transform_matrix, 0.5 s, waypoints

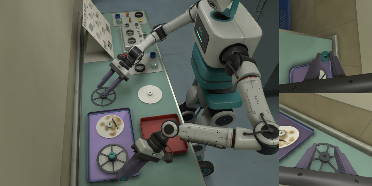R 633 62 935, 71 45 -54, 53 -85 -1, 56. L 536 550 980, 70 36 -62, 62 13 78, 27. Camera 497 879 1813, -5 -66 -75, -100 8 0
right matrix: 0.462 0.535 0.707 0.633 0.287 -0.845 0.451 0.062 0.839 -0.005 -0.544 0.935; gripper: 0.056
left matrix: -0.363 0.618 0.698 0.536 0.923 0.133 0.361 0.550 0.130 0.775 -0.618 0.980; gripper: 0.027

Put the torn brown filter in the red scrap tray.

right matrix: 0.416 0.653 0.632 0.608 0.353 -0.757 0.550 0.164 0.838 -0.006 -0.546 0.954; gripper: 0.044
left matrix: -0.363 0.618 0.698 0.536 0.923 0.133 0.362 0.550 0.130 0.775 -0.618 0.980; gripper: 0.018
